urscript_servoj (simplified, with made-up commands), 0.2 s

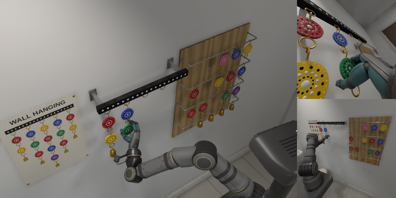R joints -30 45 19 86 53 -100 2, 581 252 1161, 100 -1 -2, 0 -77 64, 37, tips 13 12 105, 18 64 105, 3 60 105. Torso joints 564. Base. Camera -203 653 2167, 60 -40 -69, -55 -84 1
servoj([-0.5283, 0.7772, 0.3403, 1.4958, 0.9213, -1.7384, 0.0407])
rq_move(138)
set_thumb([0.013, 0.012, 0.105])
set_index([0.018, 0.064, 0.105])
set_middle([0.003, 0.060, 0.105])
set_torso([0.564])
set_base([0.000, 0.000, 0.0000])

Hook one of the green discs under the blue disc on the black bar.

servoj([-0.5282, 0.7879, 0.3384, 1.4987, 0.9187, -1.7431, 0.0529])
rq_move(185)
set_thumb([0.014, 0.016, 0.105])
set_index([0.018, 0.060, 0.105])
